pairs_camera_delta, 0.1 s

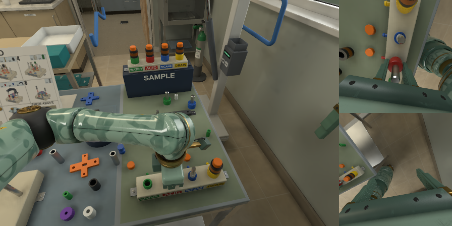R 397 47 358, 0 71 71, 100 6 -7, 110. L 3 185 467, 0 70 71, 10 71 -70, 35. Base. Head 5 45. Camera 1365, 0 -71 -71

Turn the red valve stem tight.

R: position x=+1 y=+0 z=+0 | L: position x=+3 y=+1 z=-2 rotation rx=-0.5 ry=+8.2 rz=+7.5 grip=+10 | base forward=+0 left=+0 turn_left=+0.0
